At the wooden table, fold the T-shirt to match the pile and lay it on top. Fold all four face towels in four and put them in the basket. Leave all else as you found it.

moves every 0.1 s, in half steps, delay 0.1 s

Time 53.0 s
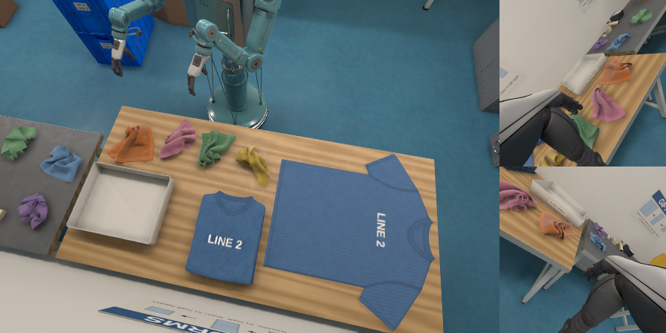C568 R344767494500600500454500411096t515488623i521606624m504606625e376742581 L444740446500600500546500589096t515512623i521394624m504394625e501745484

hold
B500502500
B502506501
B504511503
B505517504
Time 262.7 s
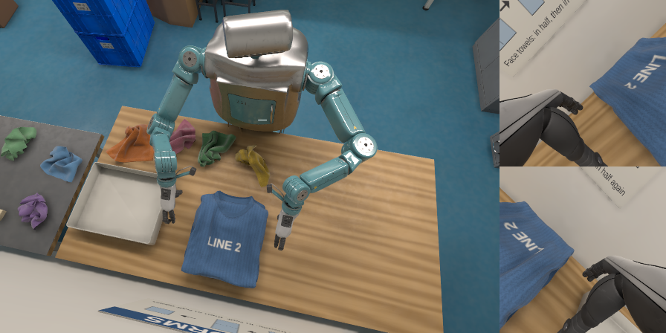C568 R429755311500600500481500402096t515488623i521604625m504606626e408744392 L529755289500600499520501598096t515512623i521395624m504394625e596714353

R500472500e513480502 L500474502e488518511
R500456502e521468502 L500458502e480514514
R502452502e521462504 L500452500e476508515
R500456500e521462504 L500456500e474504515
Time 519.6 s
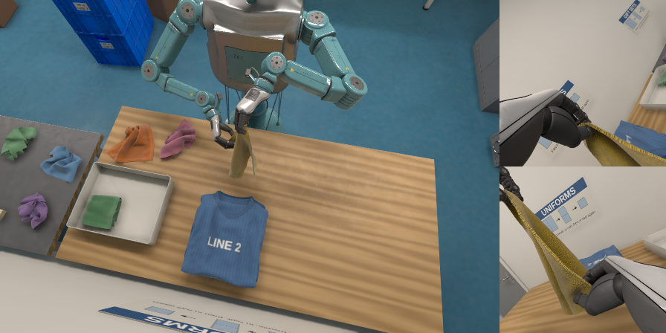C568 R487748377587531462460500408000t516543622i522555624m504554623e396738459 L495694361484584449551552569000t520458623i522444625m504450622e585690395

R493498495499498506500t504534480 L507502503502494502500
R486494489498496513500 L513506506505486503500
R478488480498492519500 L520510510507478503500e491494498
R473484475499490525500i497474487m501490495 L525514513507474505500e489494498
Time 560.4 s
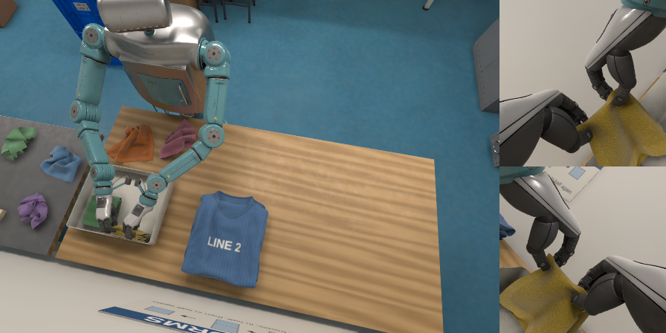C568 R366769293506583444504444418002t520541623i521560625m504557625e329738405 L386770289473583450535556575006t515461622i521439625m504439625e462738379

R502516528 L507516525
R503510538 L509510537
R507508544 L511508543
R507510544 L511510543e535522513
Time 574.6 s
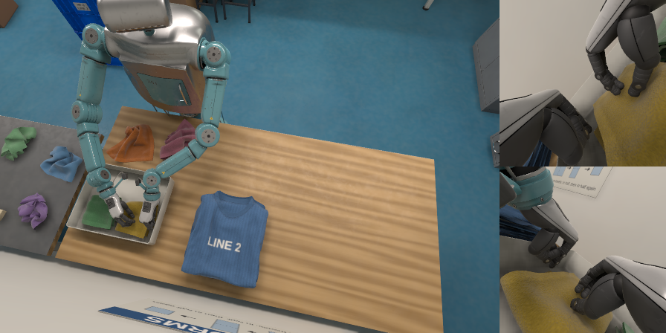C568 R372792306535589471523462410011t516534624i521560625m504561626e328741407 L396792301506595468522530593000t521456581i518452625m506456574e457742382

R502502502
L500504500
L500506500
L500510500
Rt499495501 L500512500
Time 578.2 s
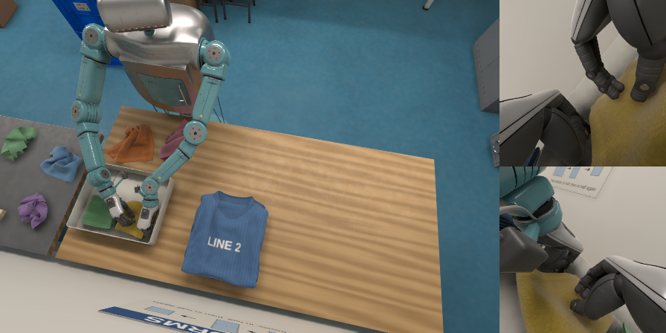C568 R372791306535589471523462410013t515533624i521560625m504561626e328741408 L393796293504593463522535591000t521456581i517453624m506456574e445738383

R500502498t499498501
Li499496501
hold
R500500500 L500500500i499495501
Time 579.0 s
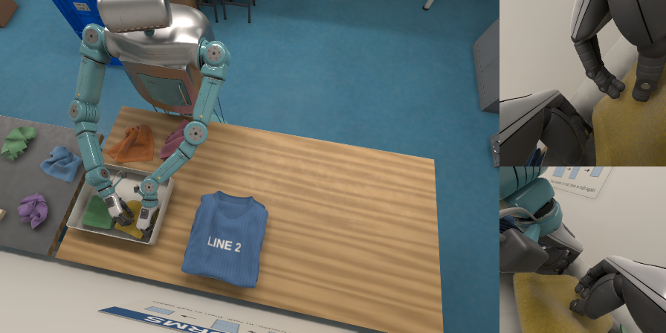C568 R372789306535589471523462410014t515531625i521560625m504561626e326740408 L393794293504593463522535591000t521456581i517452625m506456574e447737382

R481462508500504502500t500501499 L507450507502504502500i500502499
R479478508498508502500t501501499 L510452508507508503500i501503499
R471488510499512504500 L517454515509512502500i500502500
R465492511499514506500 L525456524509514504500i500501500
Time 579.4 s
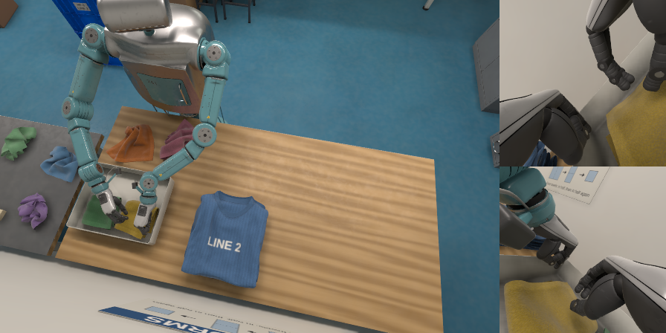C568 R368781308533590470521462410013t515532624i521560625m504561626e319739410 L394784294502593465524534591000t521456581i517451624m506456574e457736379

R459492510499516506500 L529458531509516504500e578488491
R455494511499516504500 L531460535509516504500
R451496512499516506500 L534462538509516506500
R453498511497516507500e480508520 L534464538509514506500
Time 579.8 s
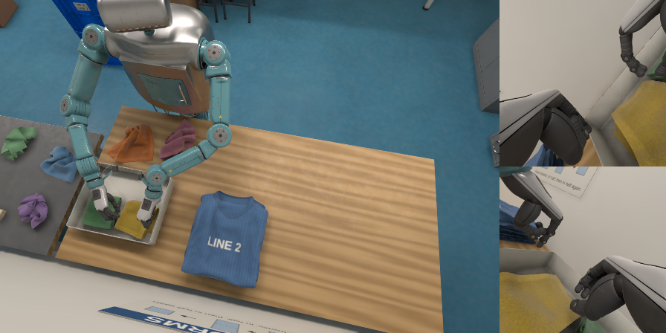C568 R359779310526590466512462408013t515532624i521560625m504561626e315741415 L400775301495595470533530590000t521456581i517452625m506456574e472734377

R457498509497516507500 L532466539511516506500
R459502508499514506500 L530466537511518506500
R463506507501512504500 L530468537509518506500
R465508507501512504500 L532470537510518508500
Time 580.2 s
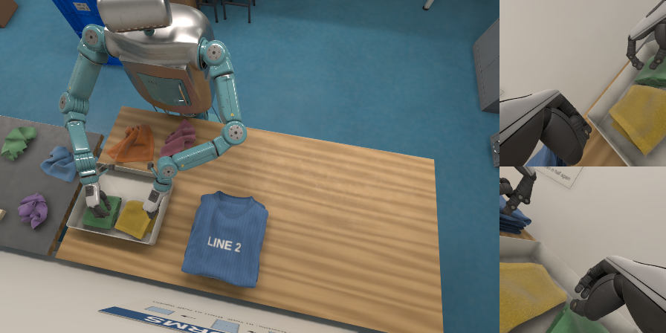C568 R349779312517591462503461408013t515532624i521560625m504561626e311743419 L406767309488597478543525587000t521456581i517452625m506456574e486732378

R465512509501512504500 L532474539512520508500
R467514507499512504500 L530474539512520508500
R471516506499510504500 L526478538509518506500
R474514505501508504500 L523482532507516507500
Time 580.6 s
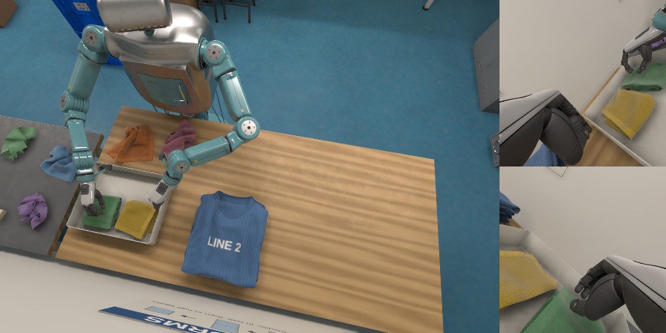C568 R342781313512591461496461408013t515532624i521560625m504561626e310745422 L413761318480597487553522582000t521456581i517452625m506456574e498728381

R481512506500506502500 L519488525507512505500
R486510503500506502500 L514492518505508503500e522486506
R492504502 L506496509
hold
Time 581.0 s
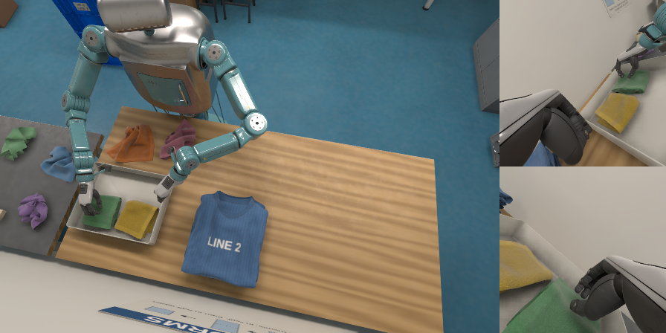C568 R337784314508592461492461408013t515532624i521560625m504561626e309747424 L416758324476597493560521578000t521456581i517452625m506456574e505726383

L500500500502500500500
hold
hold
hold
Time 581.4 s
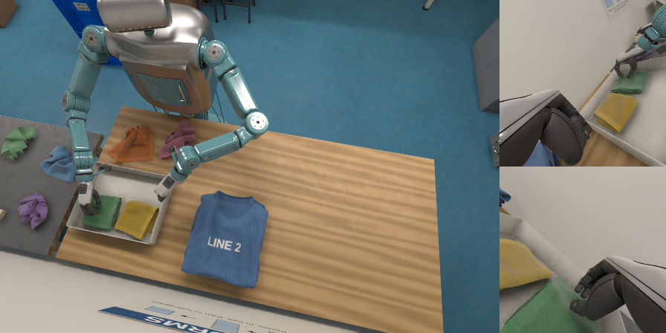C568 R337784314507592461492461408013t515532624i521560625m504561626e309747424 L417758324476597494560520578000t521456581i517452625m506456574e505725383

hold
hold
L498500498
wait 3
R500512500
R500524500
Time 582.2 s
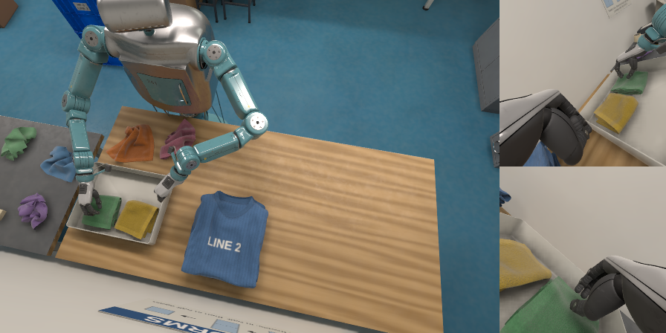C568 R337784314507592461492461408013t515532624i521560625m504561626e309747424 L416758324476597494560520578000t521456581i517452625m506456574e505725383

R500530500
R500528500
R500518500
hold
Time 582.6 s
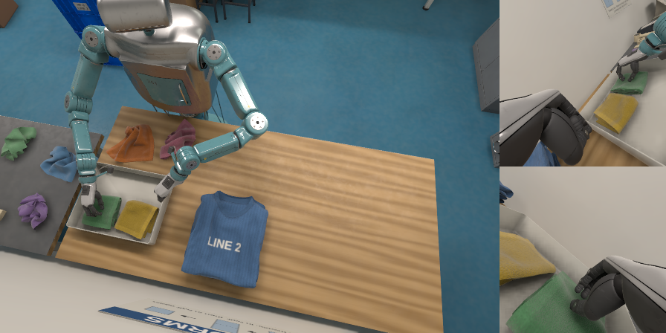C568 R337789314507592461492461408013t515532624i521560625m504561626e311749424 L416758324476597494560520578000t521456581i517452625m506456574e505725383

hold
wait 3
R498500498
hold
hold
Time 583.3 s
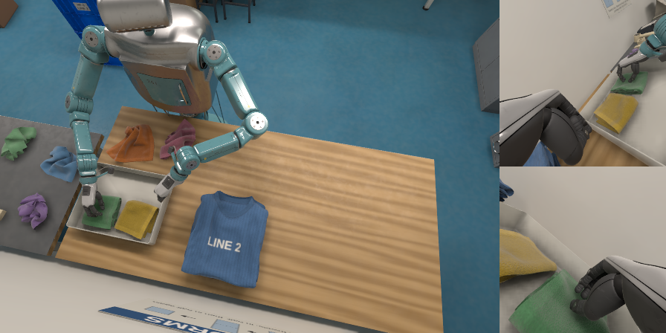C568 R336790314507592461492461408013t515532624i521560625m504561626e311749424 L416758324476597494560520578000t521456581i517452625m506456574e505725383

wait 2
R500504500
R500508500
R500510500
R500512500
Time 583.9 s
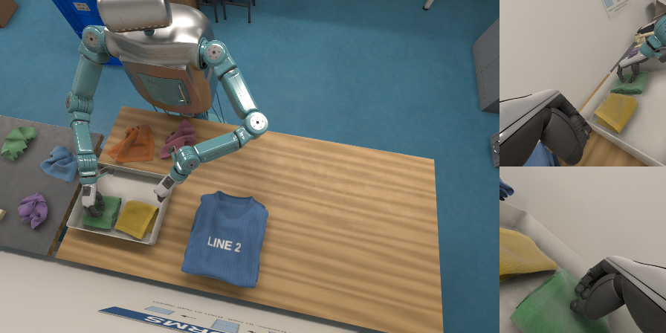C568 R336791314507592461492461408013t515532624i521560625m504561626e312749424 L416758324476597494560520578000t521456581i517452625m506456574e505725383

R500512502t499501501
R502514502
R500500500
hold
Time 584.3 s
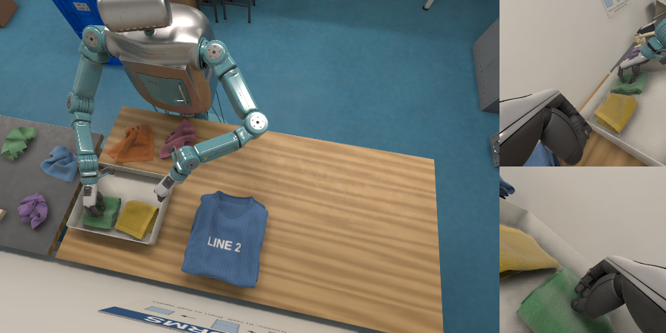C568 R337792314508592461492461408010t515535624i521560625m504561626e312750424 L416758324476597493560520578000t521456581i517452625m506456574e505725383

R500500498t500497500
hold
Rt500497500
hold
Rt499497501
R500502498t499496501
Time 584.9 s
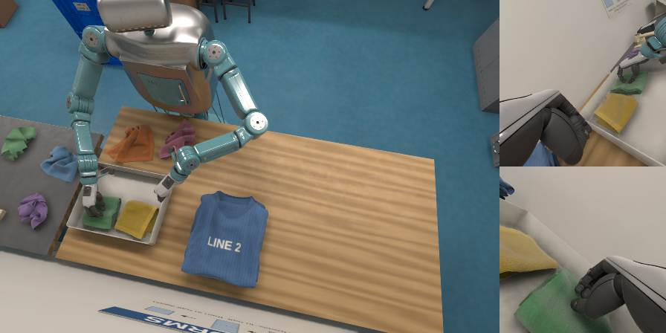C568 R336792314507592461492462408011t515534624i521560625m504561626e312750424 L416758324476597494560520578000t521456581i517452625m506456574e505725383

R499502494498498500500
R496502491
R495502487
R495502487
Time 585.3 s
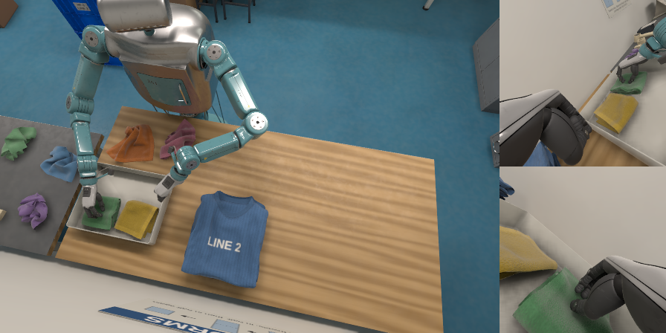C568 R336792313508591460493461408013t515532625i521560625m504561626e312749424 L416758324476597493560520578000t521456581i517452625m506456574e505725383

R495502487
R496502489
R496502489t500499500
hold
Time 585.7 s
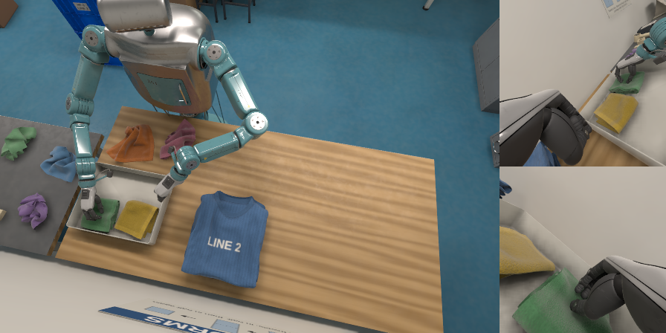C568 R335792311508591460493461408014t515532625i521560625m504561626e313748421 L416758324476597494560520578000t521456581i517452625m506456574e505725383

R499502494
hold
hold
R500496500
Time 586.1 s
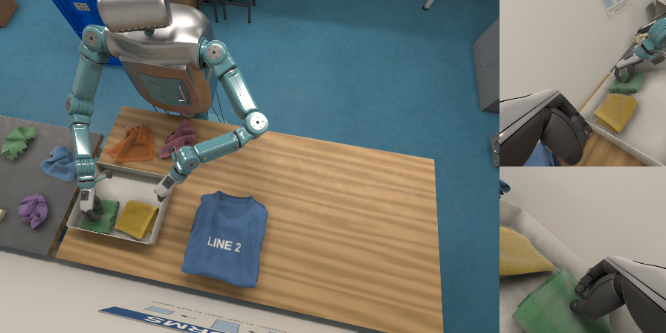C568 R335792310508591460493461408013t515532624i521560625m504561626e314747420 L416758324476597494560520578000t521456581i517452625m506456574e505725383

R500486500t499500500
R498474500
R498462500
R500458502500502498500t500501500
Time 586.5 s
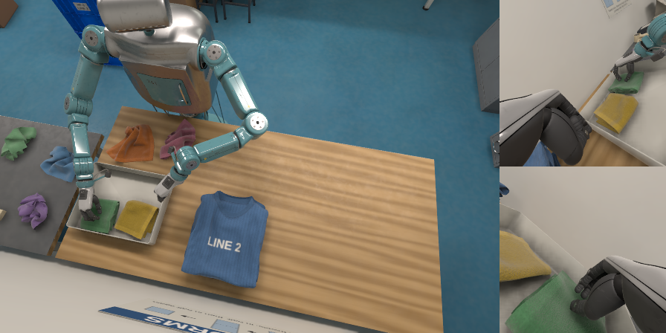C568 R335788310508591460493461408013t514532624i521560625m504561626e313747421 L416758324476597494560520578000t521456581i517452625m506456574e505725383

R502458502t501499500i500502500m500502500
R501458506502502502500
R502456512505502503500t501498500i500503500m500503500
R509458523507502503500t500498500i500503500
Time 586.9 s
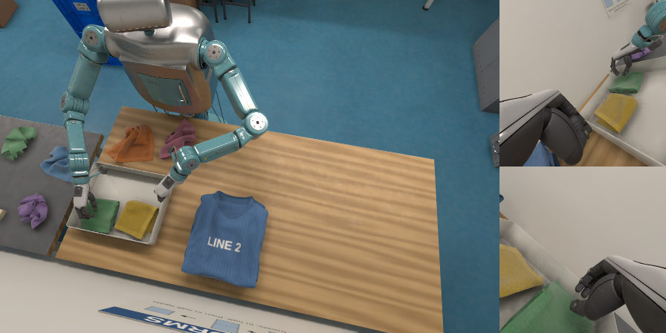C568 R335779311507592461492462408016t515531624i521562625m504562626e310744421 L416758324476597494560520578000t521456581i517452625m506456574e505725383

R512458532506502501500t500498500m500502500
R516458542506502501500t500497500i500503500m500503500e474488513
R520458551507502503500
R522456559507502503500t500496500i500504501m500504500
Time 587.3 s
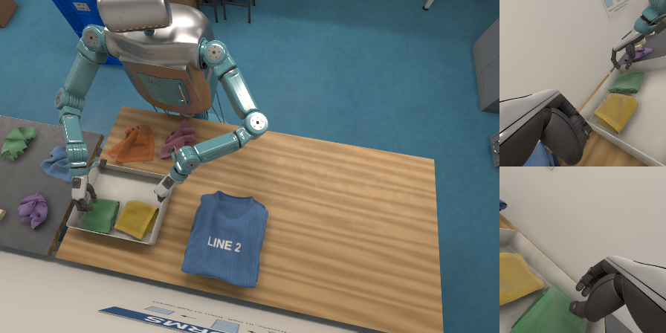C568 R338770319505594465490465407021t515529624i521565625m504565626e306742423 L416758324476597494560520578000t521456581i517452625m506456574e505725383

R523456565506502501500t500498500i500502501m500502500
R525462564506502501500t500496500i500503500m500503500
R524468558t500498500m500501500
R517474546504500501500t500497500i500502500m500502500
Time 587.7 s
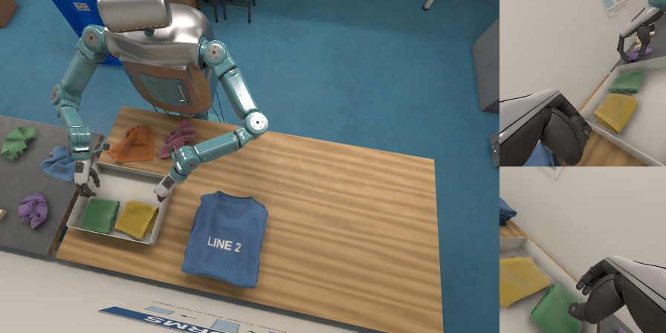C568 R343761332503595468489469406028t515525624i521568626m504569626e301741427 L416758324476597494560520578000t521456581i517452625m506456574e505725383

R512482532504500501500i500502500
R507490517
hold
hold
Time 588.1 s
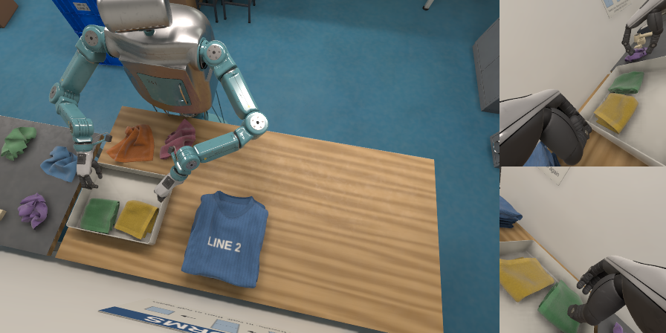C568 R345758338503595470490470405032t515523624i521570625m504570626e300741428 L416758324476597494560520578000t521456581i517452625m506456574e505725383

hold
R500500500 Lt500500502i500497501m500500501
Lt499502517i499483504m500500511
Lt496519538i500467504m499490532
Lt495542541i502451500m498461547
Lt495553526i504461497m498440538
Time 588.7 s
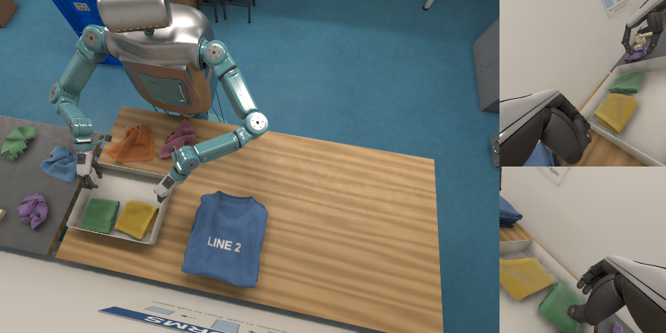C568 R345758338503595470490470405032t515523624i521570625m504570626e300741428 L416758324476597494560520578000t520458597i516437628m506456587e505725383

Lt497539508i502471495m499447519
Lt499521498i503486496
Lt500508498m500489499
Lm500497500
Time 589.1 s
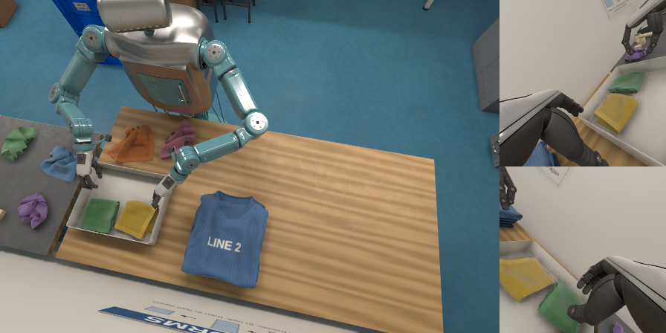C568 R345758338503595470490470405032t515523624i521570625m504570626e300741428 L416758324476597494560520578095t515508624i519399626m504397625e505725383

hold
hold
R500494500 L500494500e496504503
R500478502e522506506 L500478500e490508510
R500460502498500500500e539508511 L500462502e483502516
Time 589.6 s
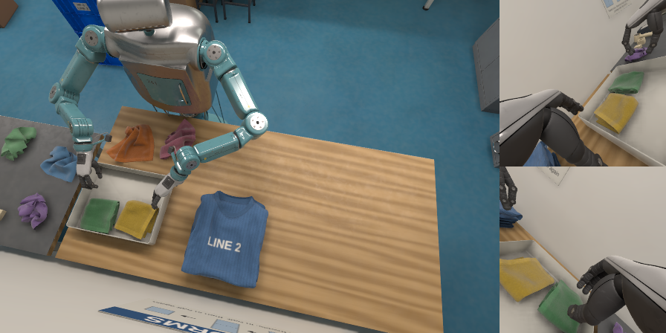C568 R345757338503595470490471405032t515523624i521570625m504570626e300740428 L416757324476597494560520578096t515512623i521399626m504394625e505726383

R500454502e543500510 L500454502e481494518
R500456500e540490506 L500456500e479490516
R500468498e540490508 L500466498e479490516
R500484498e538500509 L500484498e480500514
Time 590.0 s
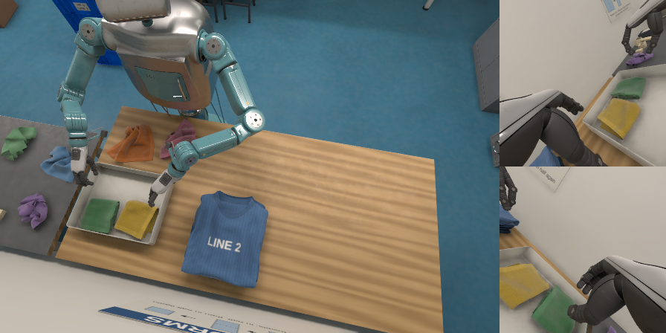C568 R345748338503595469490470405032t515523624i521570625m504570626e308740430 L416748324476597494560520577096t515512623i521399626m504394625e501725386

Re527510505 Le487510509
hold
hold
R500498500500500500500
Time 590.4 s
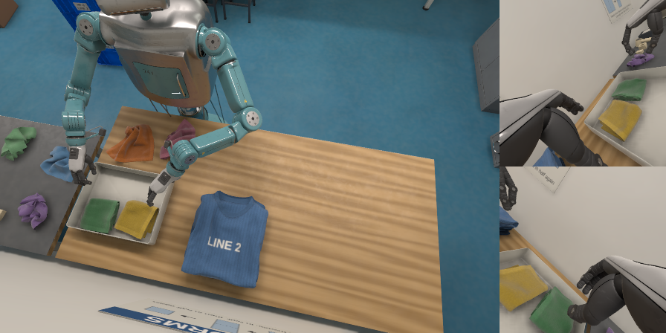C568 R345746338503595470490470405032t515523624i521570625m504570626e313741432 L416746324476597494560520578096t515512623i521399626m504394625e498726388

hold
hold
hold
B498502500
B492509500
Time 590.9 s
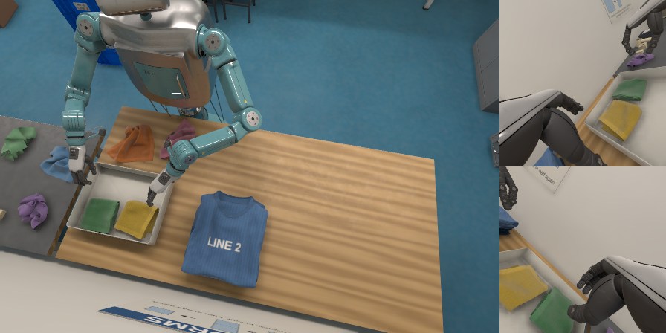C568 R345746338503595470490470405032t515523624i521570625m504570626e313741432 L416746324476597494560520578096t515512623i521399626m504394625e498726388

B483518500
B475527500
B468534499
B462540499
